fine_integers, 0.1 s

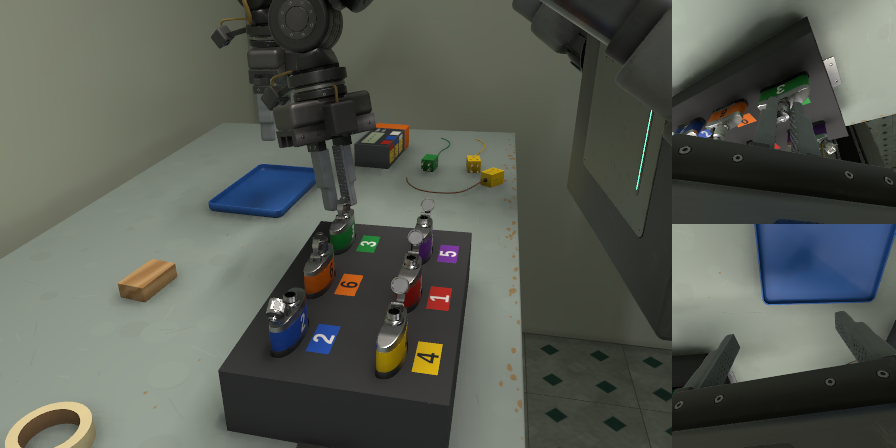R 563 -289 154, 0 0 -100, 0 -100 0, 110. L 430 -39 126, -17 19 -97, -75 -66 0, 15. Camera 337 614 396, 14 -90 -42, -99 -13 -4
56342,-28852,15373,31411,4,-18,11000,43040,-3852,12643,-27475,12419,3610,1531

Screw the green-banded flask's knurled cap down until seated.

56313,-28901,15369,31414,2,-14,11000,42655,-4032,12628,-23147,18541,3049,1042
